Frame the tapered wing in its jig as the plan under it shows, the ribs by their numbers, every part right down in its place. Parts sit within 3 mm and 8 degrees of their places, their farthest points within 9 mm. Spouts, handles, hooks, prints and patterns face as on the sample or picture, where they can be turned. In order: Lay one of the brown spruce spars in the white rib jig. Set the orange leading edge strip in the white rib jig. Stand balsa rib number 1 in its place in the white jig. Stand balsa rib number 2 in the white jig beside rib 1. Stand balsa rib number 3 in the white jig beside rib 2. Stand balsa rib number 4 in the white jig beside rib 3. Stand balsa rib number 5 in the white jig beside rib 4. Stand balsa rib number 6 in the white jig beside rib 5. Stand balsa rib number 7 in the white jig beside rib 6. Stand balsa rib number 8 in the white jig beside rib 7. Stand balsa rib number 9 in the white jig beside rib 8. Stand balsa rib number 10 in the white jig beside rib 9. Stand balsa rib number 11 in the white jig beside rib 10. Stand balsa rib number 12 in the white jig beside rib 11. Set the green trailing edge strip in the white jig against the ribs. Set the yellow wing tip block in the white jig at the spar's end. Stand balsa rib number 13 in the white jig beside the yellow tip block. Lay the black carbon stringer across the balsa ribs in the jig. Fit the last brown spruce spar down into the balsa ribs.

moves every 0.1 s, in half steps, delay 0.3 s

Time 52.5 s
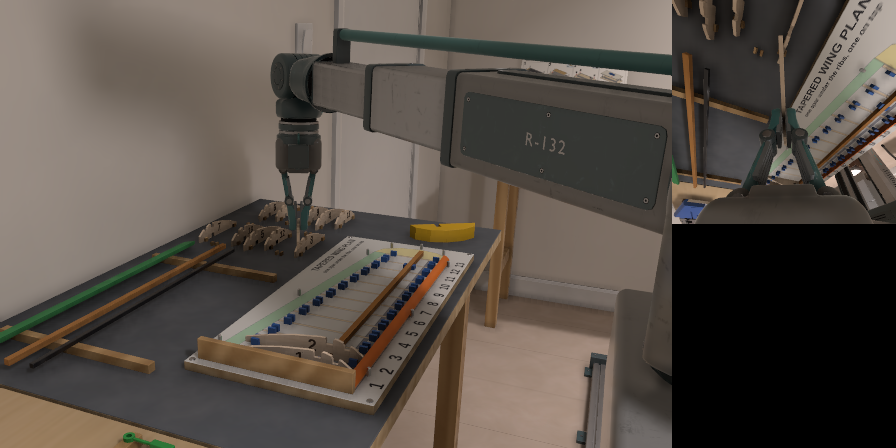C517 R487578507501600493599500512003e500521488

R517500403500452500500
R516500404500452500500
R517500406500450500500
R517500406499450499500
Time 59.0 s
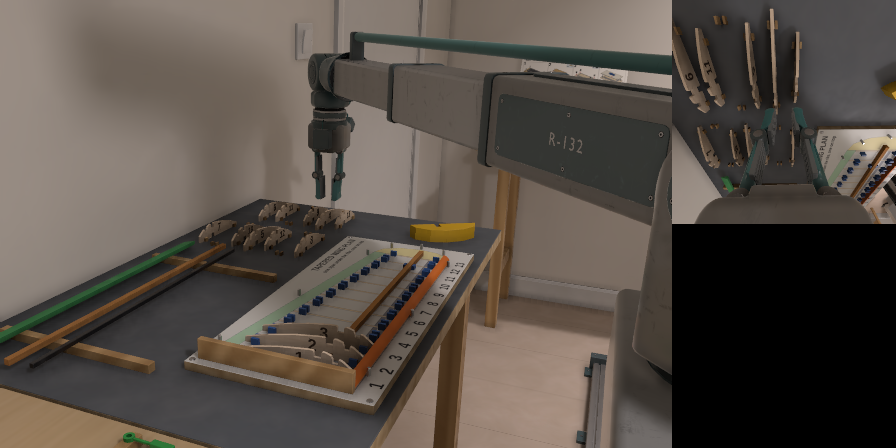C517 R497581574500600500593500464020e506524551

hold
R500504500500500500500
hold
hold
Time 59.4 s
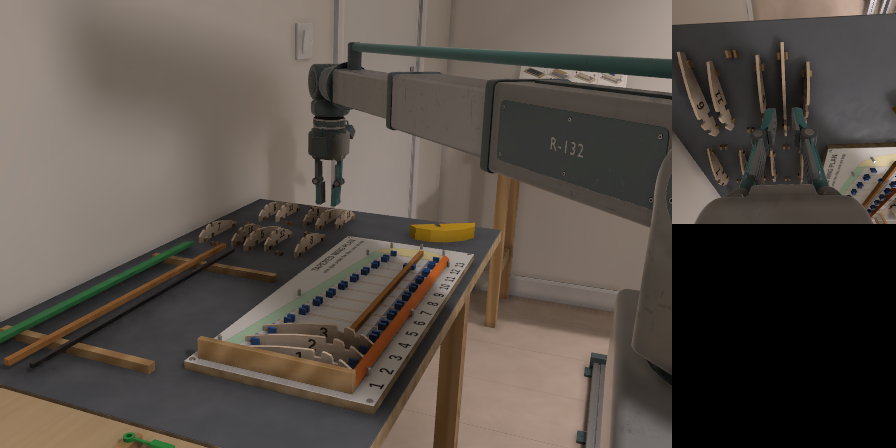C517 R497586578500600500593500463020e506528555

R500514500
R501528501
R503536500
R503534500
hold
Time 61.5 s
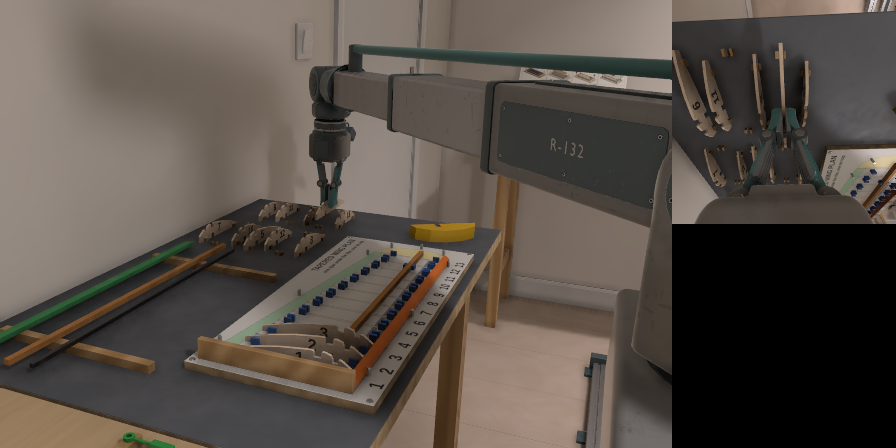C517 R498583575500600500593500464003e506526552

R505492370500452500500
R505498370499450501500
R505500370499450501500
R505500370499450501500
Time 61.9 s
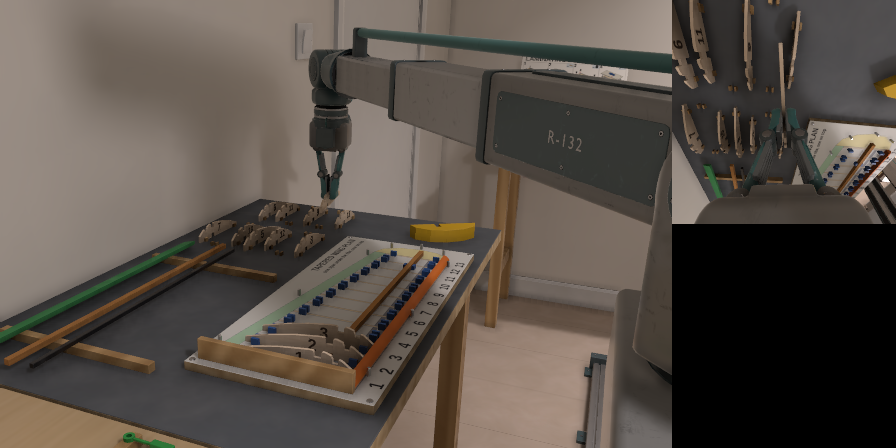C517 R498578557500600500599500484003e508521534

R505500370499450499500
R504500369499448499500
R505500370499448499500
R505500370500448500500
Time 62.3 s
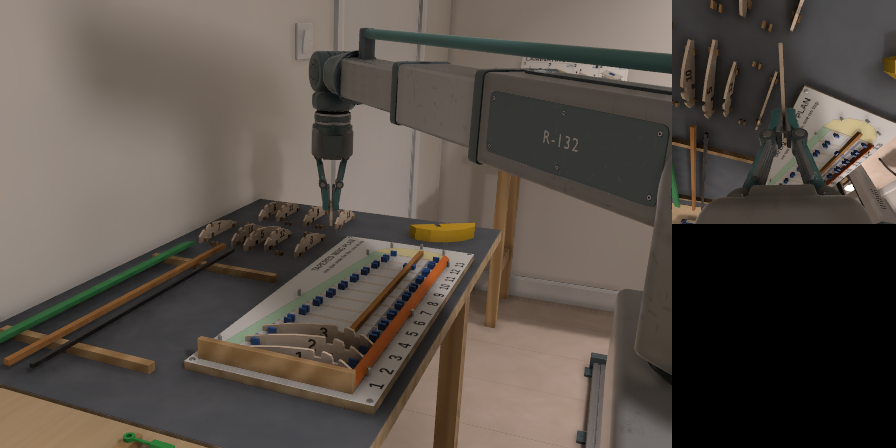C517 R499578537499600500599501511003e509521514

R505500370500450500500
R506500369500450500500
R505500370500450500500
R505500370500450500500
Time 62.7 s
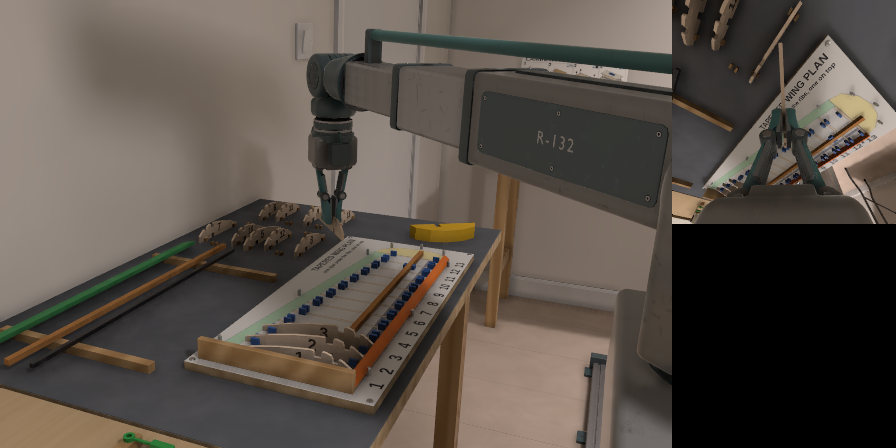C517 R500578516500600500592500539003e511521493

R505500370499450501500
R505500370497448500500
R505500370497448500500
R505500370500448500500
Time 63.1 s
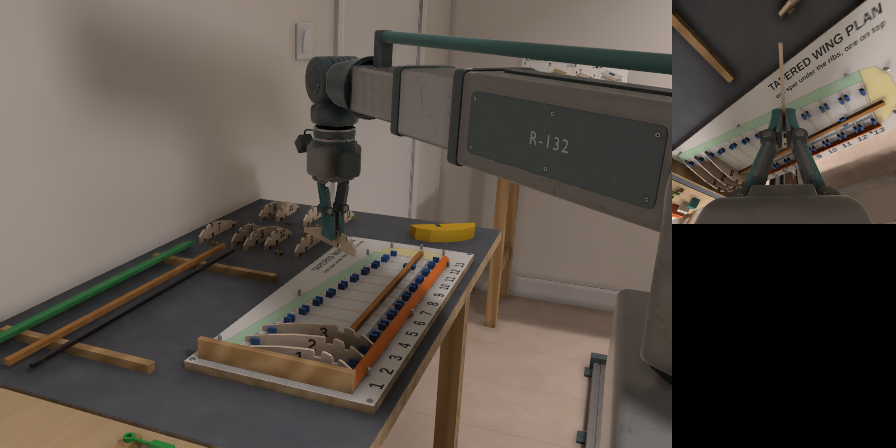C517 R501578496500600500578500562003e513521473

R506500369500450500500
R507500366500452500500
R505502364500456500500
R505508364500466500500
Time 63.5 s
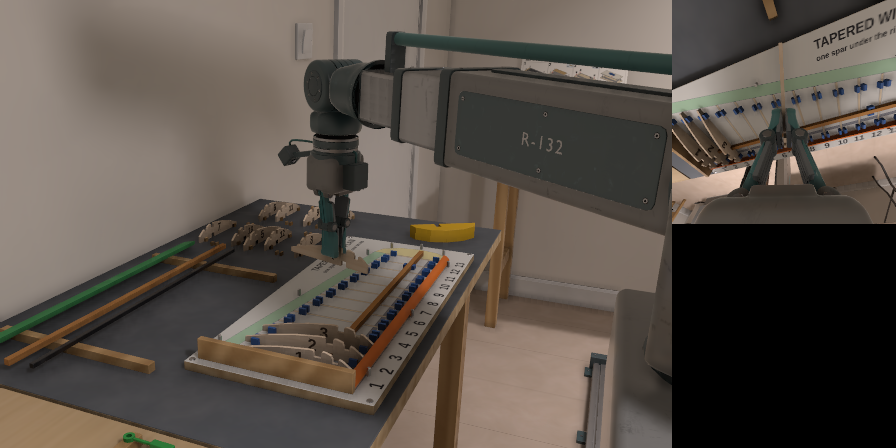C517 R502578475500600500558500582003e515521454

R506516371499476501500
R504530407
R502538445
R500532480
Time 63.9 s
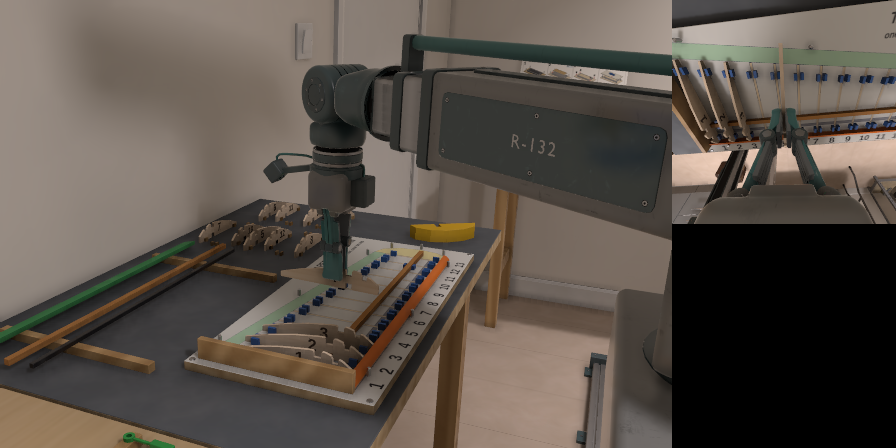C517 R502579454500600501540499592003e518522434

R500518494499500499500
hold
hold
hold
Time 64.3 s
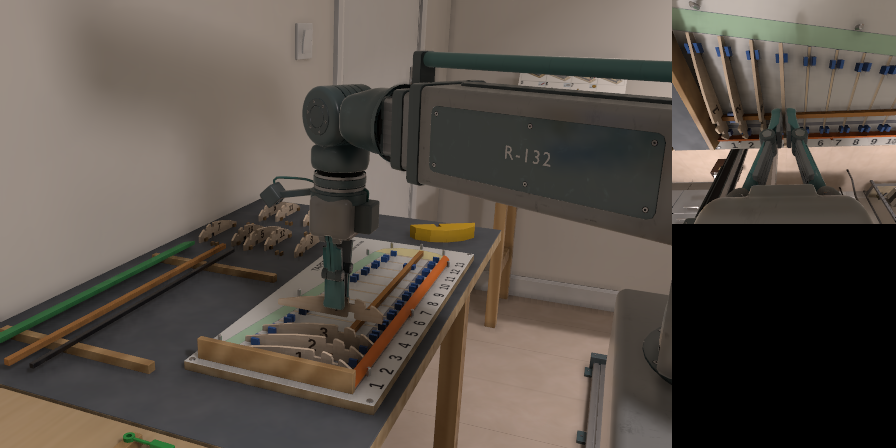C517 R503584447500600500537500593003e519526428

R500510500
R500518500
R500526500
R500528500
R500526500503500500500
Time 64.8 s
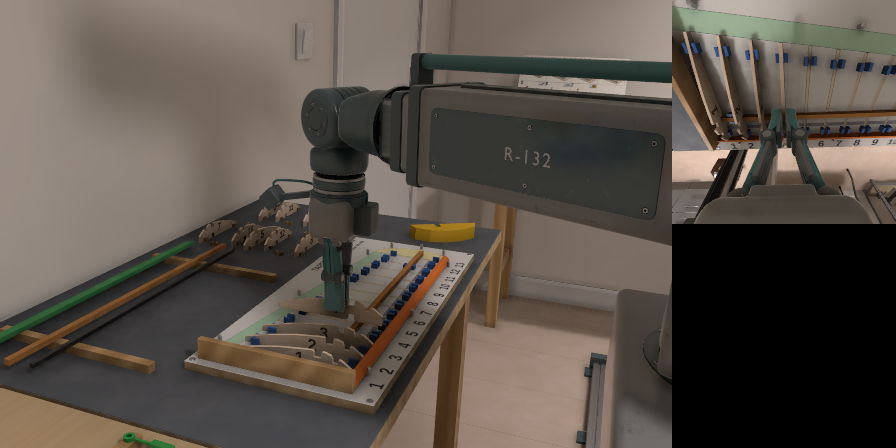C517 R503584447500600500538500593003e518527428

R500520500504500499500
R500516500
hold
R500508500
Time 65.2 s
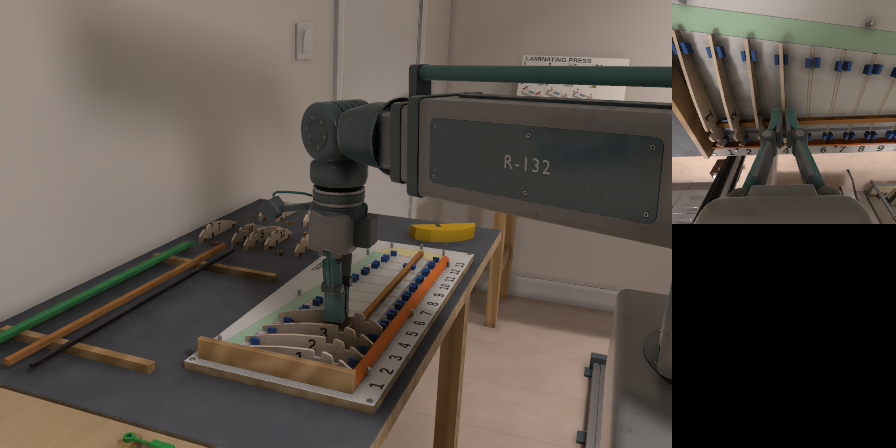C517 R503588447500600500538500593003e518530427

hold
hold
R500508500500500500510
R500508500500500500507
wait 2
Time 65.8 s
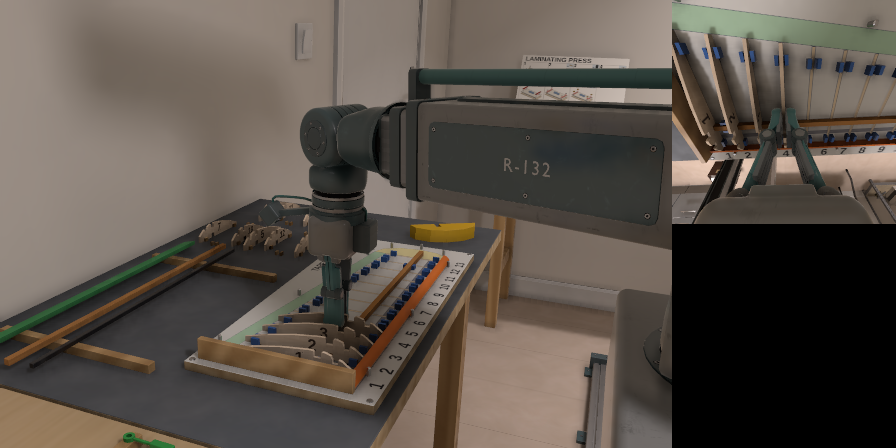C517 R503589447501600502538498593003e518530427

hold
hold
R500486500
R499464501
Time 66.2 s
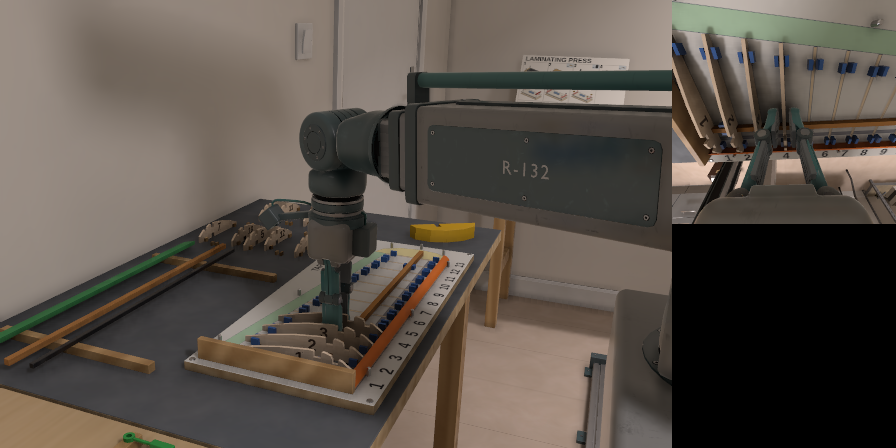C517 R503590447501600501537498593013e518531427

R494448520500504500507
R482442551500514500500
R470452582500526500500
R466470597500538500500
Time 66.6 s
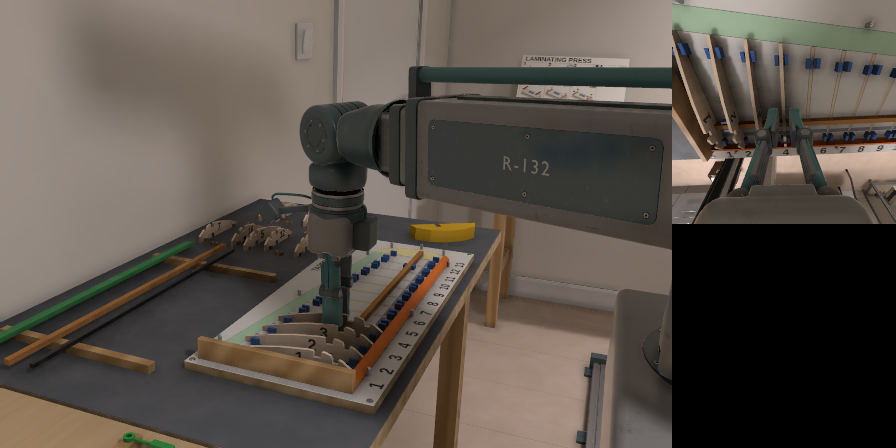C517 R503586447501600502538498593013e518528427

R464484601500546500500
R464494601500550500500
R463498600500552500500
R463500600500552500500
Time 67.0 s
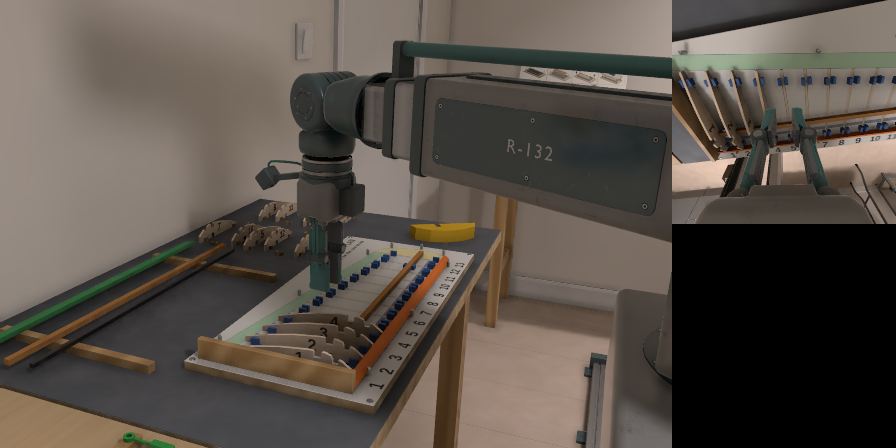C517 R498580461501600501553498585020e513523440

R464500598500552500500
R466500600501552501500
R464500598501552501500
R463500600501552501500
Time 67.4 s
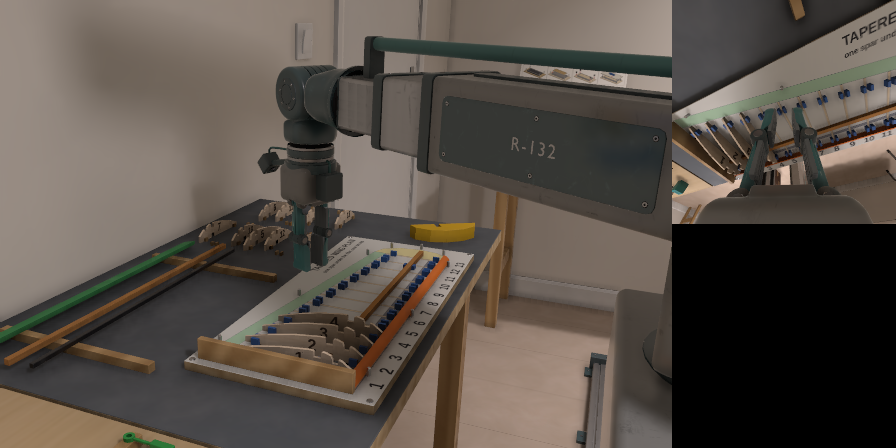C517 R492579476501600501575499566020e506523456

R463500600499554501500
R463500600499554501500
R463500600500554500500
R464500598500552500500
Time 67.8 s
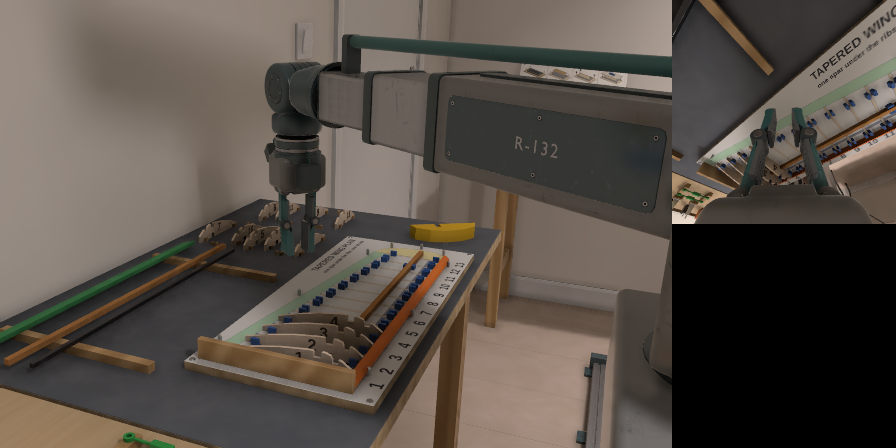C517 R486579492501600501591499542020e500523471

R464500598501552501500
R466500600501552501500
R464500598501552501500
R463500600500552500500
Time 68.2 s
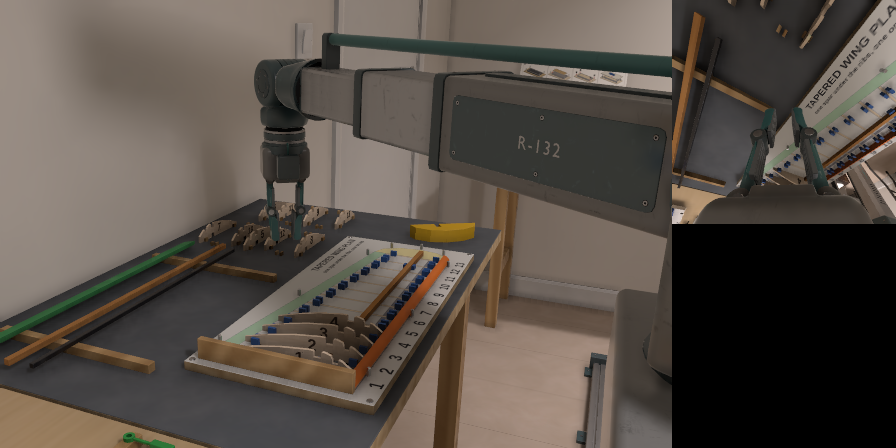C517 R481579508501600500599499514020e494523487

R463502600500552500500
R463502603500552500500
R461506610500546500500
R457512619501536501500
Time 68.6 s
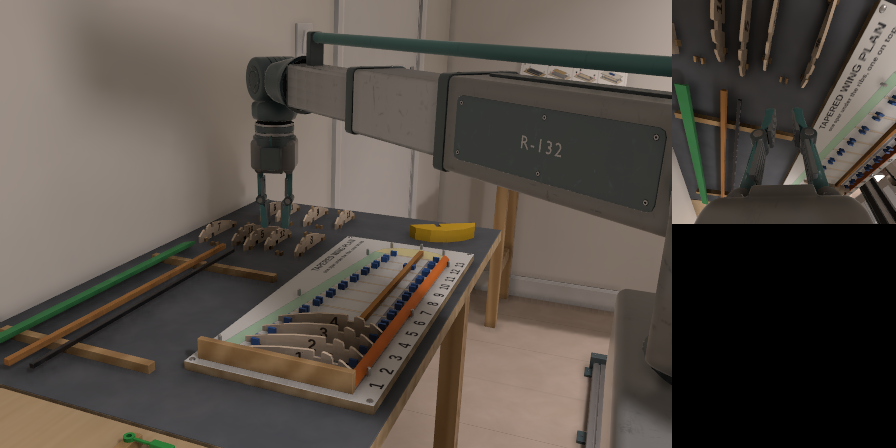C517 R475579523500600500599500486020e488523502

R461524604501524501500
R473536570
R488538534
R497526511500502500500
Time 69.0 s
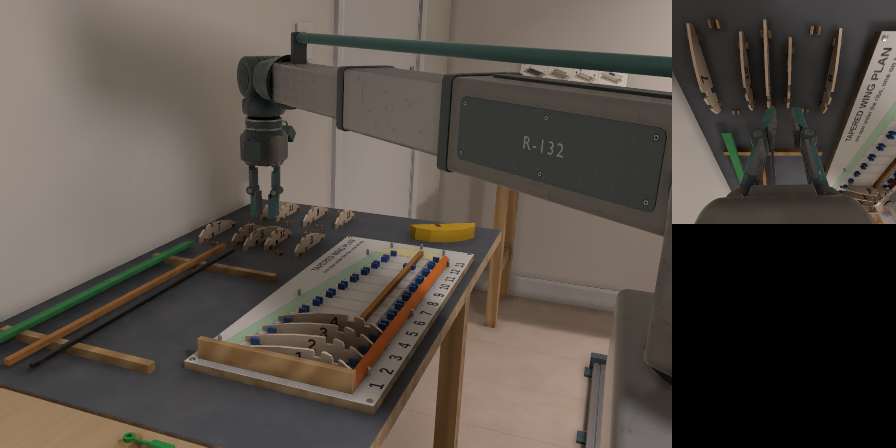C517 R469581541500600500593500464020e481524520

hold
hold
hold
hold
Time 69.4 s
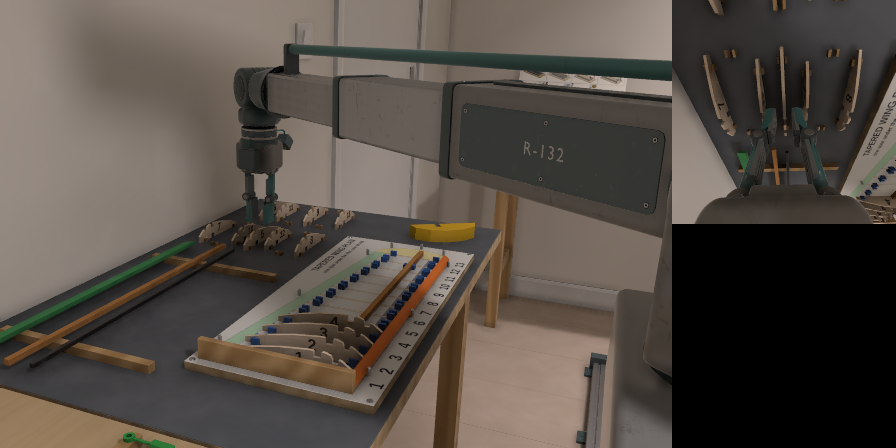C517 R467586545500600500593500462020e480528524

R500514500
R500528500
R501536501
R501534501
R501522501
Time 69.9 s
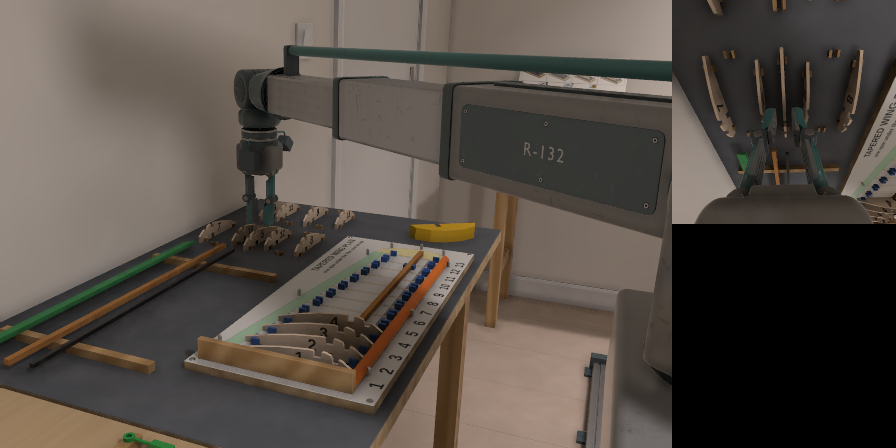C517 R467587545500600500593500462020e480530524

hold
hold
R500500500500500500480
hold
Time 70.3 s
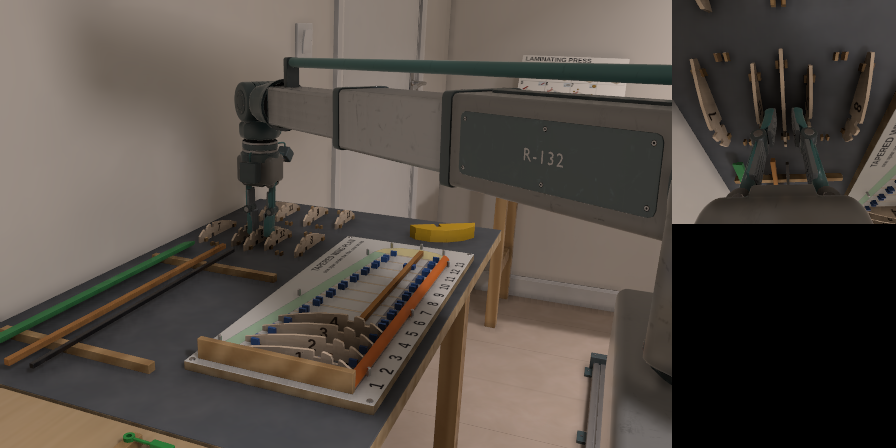C517 R467592546500600500593500462020e480533524

hold
hold
hold
hold
R500498500
